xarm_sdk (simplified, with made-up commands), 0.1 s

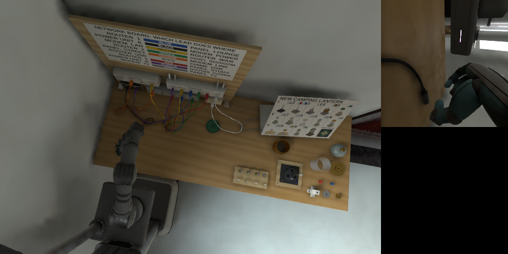R 382 165 36, 1 70 -72, -100 1 0, 17, tips 14 19 90, 14 60 91, 5 37 62. Base. Camera 323 -265 1356, 19 2 -98, 18 -98 1
arm.set_servo_cartesian([382.1, 165.3, 35.9, 179.9, 44.2, -90.6])
arm.set_gripper_position(175)
arm.move_thumb(13.6, 19.2, 90.4)
arm.move_index(13.9, 59.8, 91.3)
arm.move_middle(5.4, 37.0, 62.0)
base.move(0.0, 0.0, 0.0)

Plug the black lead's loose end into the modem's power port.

arm.set_servo_cartesian([383.8, 172.2, 12.5, 179.9, 44.2, -90.1])
arm.set_gripper_position(177)
arm.move_thumb(13.6, 19.0, 90.5)
arm.move_index(13.6, 59.5, 91.1)
arm.move_middle(5.5, 37.0, 62.1)
